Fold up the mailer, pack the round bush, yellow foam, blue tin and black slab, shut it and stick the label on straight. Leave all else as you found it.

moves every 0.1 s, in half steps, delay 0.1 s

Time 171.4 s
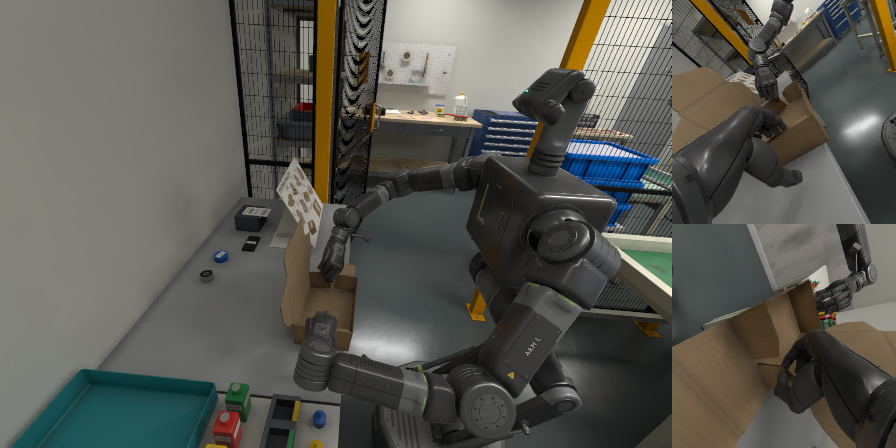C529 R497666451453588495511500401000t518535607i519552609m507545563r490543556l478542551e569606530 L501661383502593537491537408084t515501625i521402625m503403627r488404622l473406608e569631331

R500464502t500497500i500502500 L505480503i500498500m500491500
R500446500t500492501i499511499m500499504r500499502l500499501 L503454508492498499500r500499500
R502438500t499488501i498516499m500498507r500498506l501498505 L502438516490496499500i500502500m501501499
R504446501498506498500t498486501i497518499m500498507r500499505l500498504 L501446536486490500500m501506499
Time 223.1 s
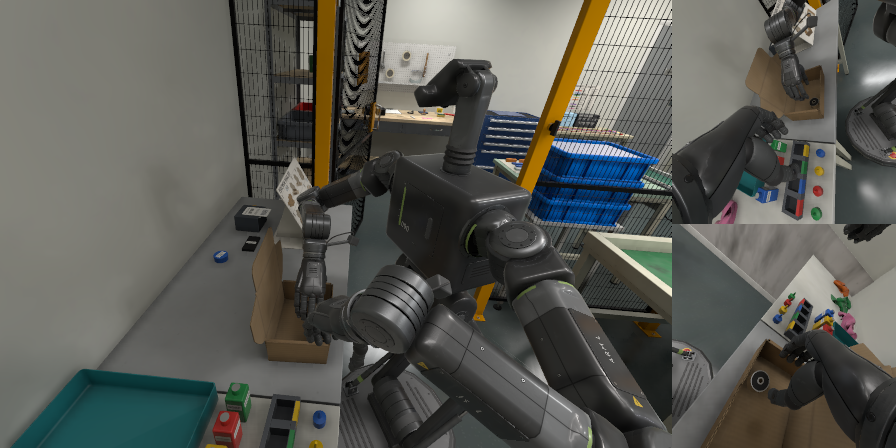C529 R493648399500600500496500400053t515513624i521581626m504580625r487581622l472583609e485617499 L506606335500600500550500413050t515486624i521421625m504421625r487420622l472418609e580584282

Le517458494
Le516458496
Le510460499
Le510460499
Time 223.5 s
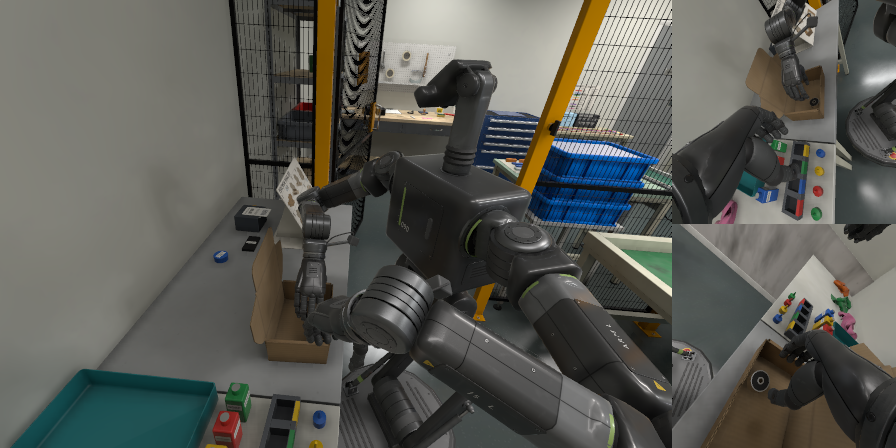C529 R493648399500600500496500400053t515513624i521581626m504580625r487581622l472583609e485617499 L506606335500600500550500413050t515486624i521421625m504421625r487420622l472418609e582578281

Le510464499
Re500500500 Le509466501
Re498498499 Le509466501
Le508466502
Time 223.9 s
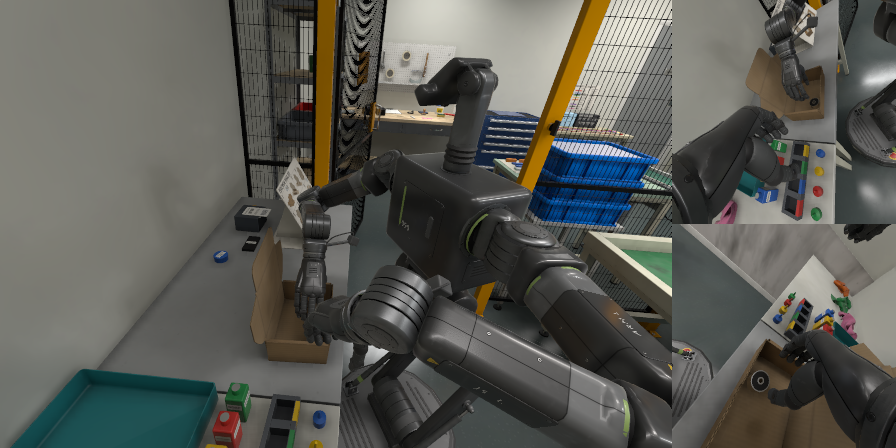C529 R493648399500600500496500400053t515513624i521581626m504580625r487581622l472583609e485616499 L506606335500600500550500413050t515486624i521421625m504421625r487420622l472418609e584570281

Le507464504
Le507464504
Le507466504
Le504466505
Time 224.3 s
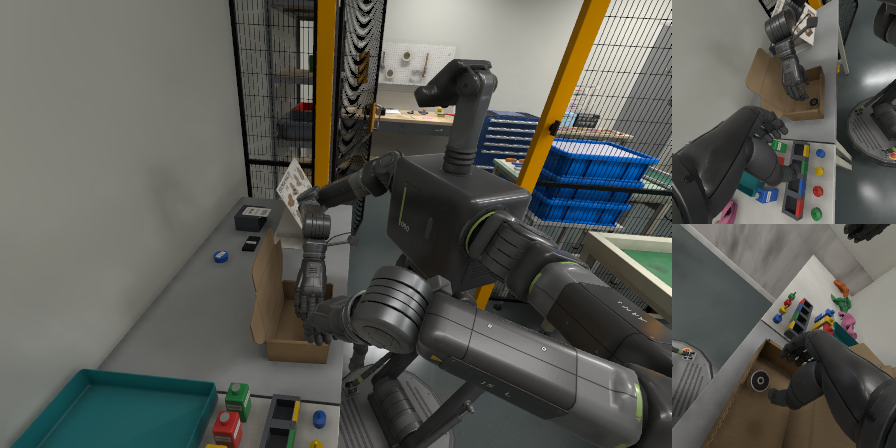C529 R493648399500600500496500400053t515513624i521581626m504580625r487581622l472583609e484617499 L506606335500600500550500413050t515486624i521421625m504421625r487420622l472418609e585564281

Le503462506
Le505460507
Le504458509
Le503454511
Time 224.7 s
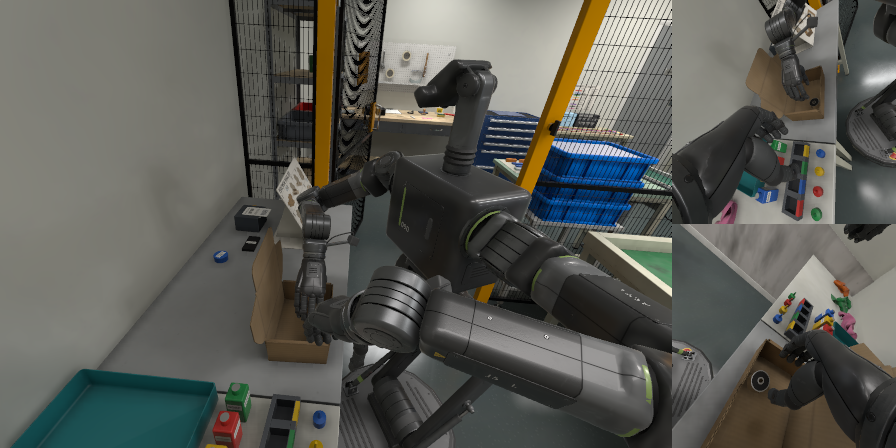C529 R493648399500600500496500400053t515513624i521581626m504580625r487581622l472583609e484617499 L506606335500600500550500413050t515486624i521421625m504421625r487420622l472418609e586557283

Le502452513
Le502456513
hold
hold
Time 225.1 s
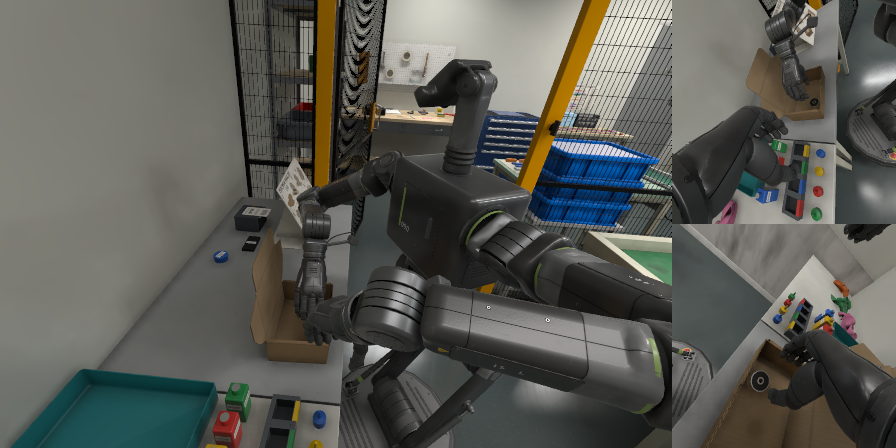C529 R493648399500600500496500400053t515513624i521581626m504580625r487581622l472583609e484617499 L506606335500600500550500413050t515486624i521421625m504421625r487420622l472418609e586548285

hold
B500500499
B497496492
B492490479
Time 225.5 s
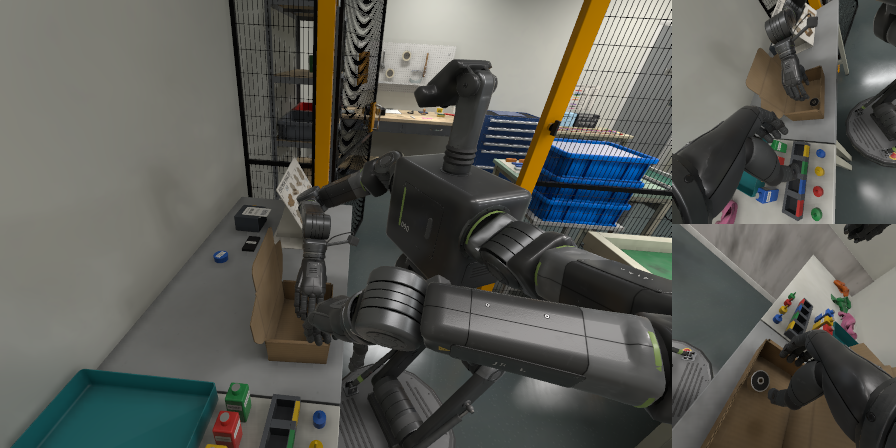C529 R493648399500600500496500400053t515513624i521581626m504580625r487581622l472583609e485617499 L506606335500600500550500413050t515486624i521421625m504421625r487420622l472418609e586547285

B487483464
B482477451
B477471440
B473467431
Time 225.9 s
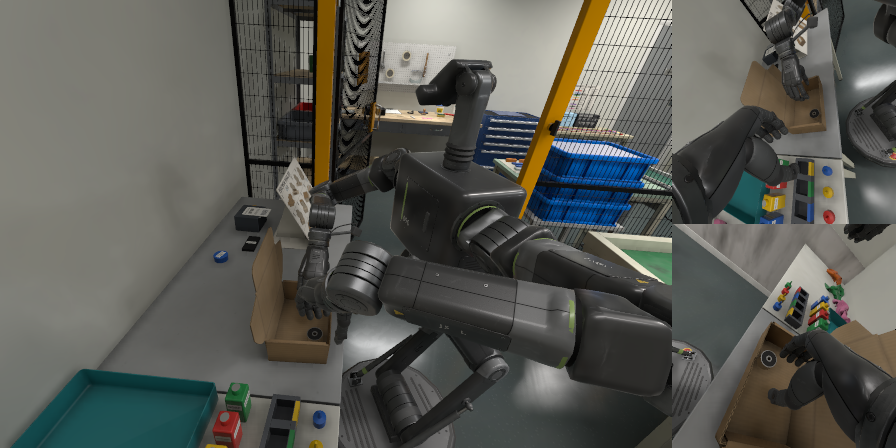C529 R494648417500600500484500401053t515513624i521581626m504580625r487581622l472583609e495616514 L500606352500600500539500408050t515486624i521421625m504421625r487420622l472418609e576546292

B471466425
B470466423
B471466426
B473468431
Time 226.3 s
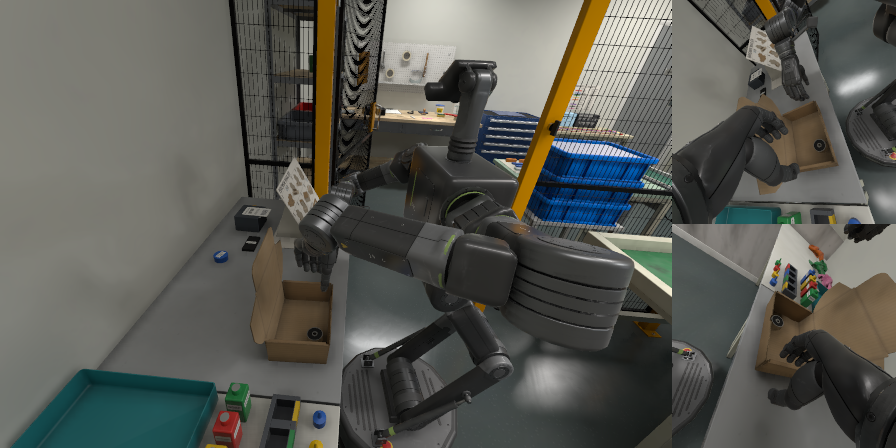C529 R504648450500600500464500407053t515513624i521581626m504580625r487581622l472583609e524617544 L495605386500600500519500402050t515486624i521421625m504421625r487420622l472418609e557547309

B477472440
B481477450
B487483464
B492490479
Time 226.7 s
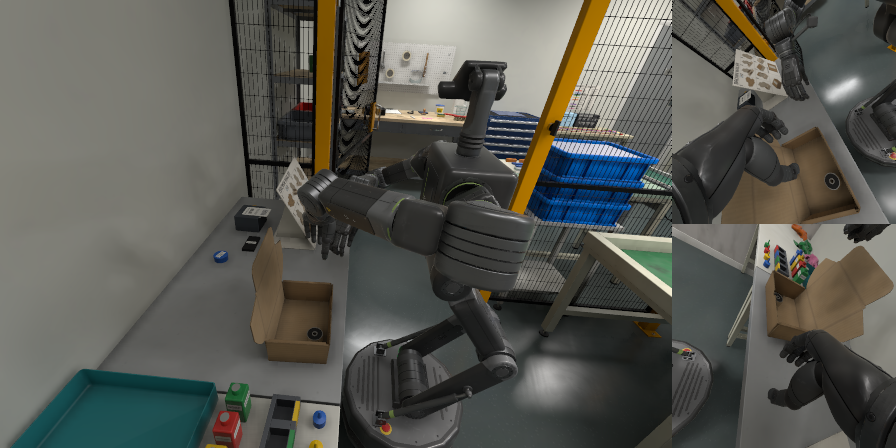C529 R516648474500600499449499414053t515513624i521581626m504580625r487581622l472583609e553617564 L497605412500600500502500400050t515486624i521421625m504421625r487420622l472418609e544547328

B498496491
B504497492
B509494483
B514489471
